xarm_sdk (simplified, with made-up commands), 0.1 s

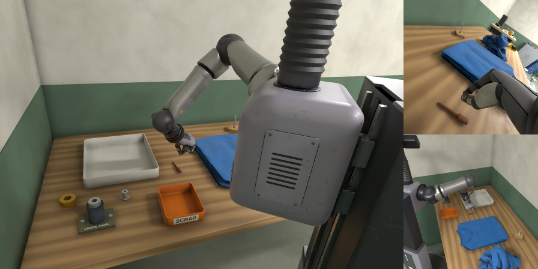R 374 -351 62, 24 -23 -94, -71 -70 0, 0, tips 12 32 104, 14 41 105, 5 37 56, -8 35 50. Base. Camera 67 414 526, 27 -86 -43, -94 -33 7
arm.set_servo_cartesian([373.6, -351.4, 62.5, -179.7, -19.5, -45.5])
arm.set_gripper_position(0)
arm.move_thumb(12.2, 32.1, 103.8)
arm.move_index(14.3, 41.2, 104.9)
arm.move_middle(5.2, 36.8, 56.2)
arm.move_ring(-8.1, 34.8, 49.8)
base.move(0.0, 0.0, 0.0)

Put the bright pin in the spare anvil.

arm.set_servo_cartesian([357.8, -401.1, 100.3, -180.0, -22.8, -45.0])
arm.set_gripper_position(115)
arm.move_thumb(12.3, 22.5, 104.8)
arm.move_index(12.2, 57.5, 106.0)
arm.move_middle(5.2, 36.9, 61.3)
arm.move_ring(-8.1, 33.3, 55.4)
base.move(0.1, 0.0, 0.0)
